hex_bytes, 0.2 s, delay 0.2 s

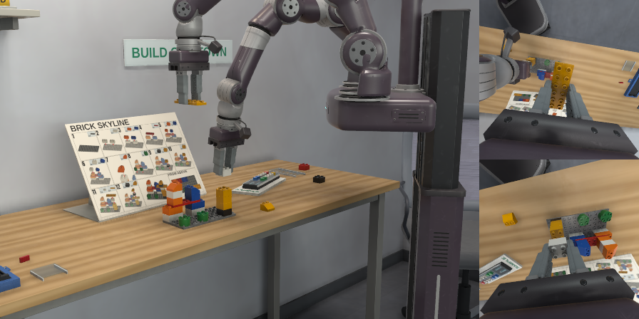R -48 338 1601, -12 99 13, -72 0 -69, 31. L -129 130 1485, 0 100 0, -74 0 -67, 31. Base. Camera 1261, 0 19 98, 100 1 0

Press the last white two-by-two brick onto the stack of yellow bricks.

80F7F1884800800800FEC800800800800800800FFF800800800
